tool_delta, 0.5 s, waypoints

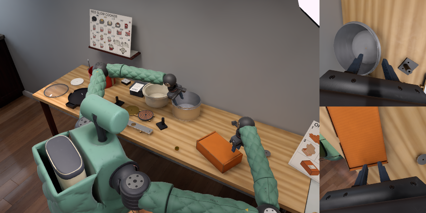R 414 1151 1064, -8 99 12, 84 0 54, 29. L 109 1120 1496, 32 93 18, -65 35 -67, 55. Base. Camera 1289, -1 62 79, 100 2 0

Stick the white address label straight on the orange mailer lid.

R501500499 L321548472526483489500 B500500500
